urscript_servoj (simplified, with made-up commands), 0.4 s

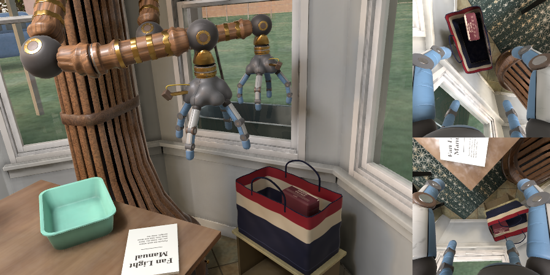R joints 79 40 -97 106 43 -97 -55, 555 -324 1004, -1 3 -100, 13 99 3, 195, tips 0 -110 179, 109 0 179, 0 109 179, -109 0 179. L joints -75 41 95 102 -40 -94 65, 591 144 990, 3 -2 -100, 3 -100 2, 172, tips 0 97 179, 95 0 179, 0 -95 179, -95 0 179. Torso joints 625. Camera 928 -1153 1355, -39 85 -36, 92 39 -8
right: servoj([1.3821, 0.7007, -1.6986, 1.8505, 0.7467, -1.6919, -0.9659])
right: rq_move(0)
right: set_thumb([0.000, -0.110, 0.179])
right: set_index([0.109, 0.000, 0.179])
right: set_middle([0.000, 0.109, 0.179])
right: set_ring([-0.109, 0.000, 0.179])
left: servoj([-1.3033, 0.7168, 1.6540, 1.7743, -0.6998, -1.6466, 1.1362])
left: rq_move(30)
left: set_thumb([0.000, 0.097, 0.179])
left: set_index([0.095, 0.000, 0.179])
left: set_middle([0.000, -0.095, 0.179])
left: set_ring([-0.095, 0.000, 0.179])
set_torso([0.625])

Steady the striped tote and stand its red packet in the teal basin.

right: servoj([1.2248, 0.5942, -1.5610, 1.7641, 0.7086, -1.7105, -0.6998])
left: servoj([-1.4404, 0.6728, 1.9050, 1.8561, -0.5264, -1.5330, 1.1221])
left: rq_move(65)
left: set_thumb([0.000, 0.086, 0.179])
left: set_index([0.077, 0.000, 0.179])
left: set_middle([0.000, -0.077, 0.179])
left: set_ring([-0.077, 0.000, 0.179])
